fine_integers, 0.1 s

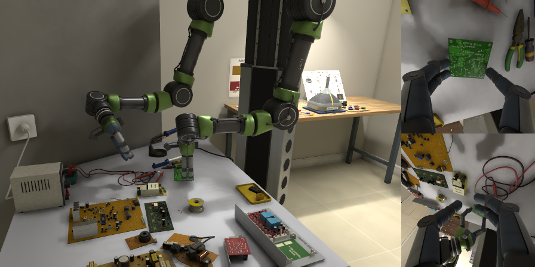R 528 -196 121, -17 52 -84, -47 -79 -40, 21, tips 0 -20 145, 12 19 146, -12 19 147. L 345 -77 33, -13 -10 -99, -71 -68 16, 65, tips 0 42 146, 12 -40 147, -12 -40 147. Base. Camera 1146 644 543, -73 -60 -31, -64 77 2
52790,-19581,12089,-25472,5863,4017,2148,0,-1965,14536,1151,1878,14616,-1152,1908,14669,34500,-7701,3309,27577,-11807,-1240,6465,0,4152,14575,1152,-4007,14663,-1152,-4039,14650,0,0,0

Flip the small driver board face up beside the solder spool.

52783,-19578,12098,-25473,5862,4014,2182,0,-1989,14543,1152,1831,14609,-1151,1919,14664,34529,-7734,2932,27567,-11832,-1230,6498,0,4181,14576,1151,-4082,14664,-1151,-3999,14652,-5,3,0
